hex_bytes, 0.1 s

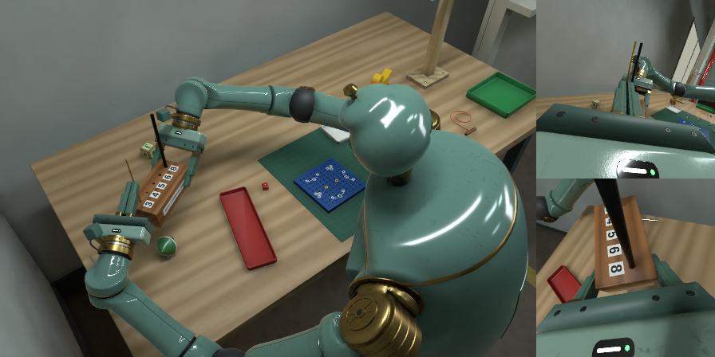R -256 835 791, -27 61 -74, -94 1 35, 80. L -307 753 682, 11 -27 96, 99 -1 -11, 2. Base. Camera 967, -2 73 68, 100 2 0

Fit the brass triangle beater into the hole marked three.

8008008008008008005D27DC8027FA800800800FFF800800800
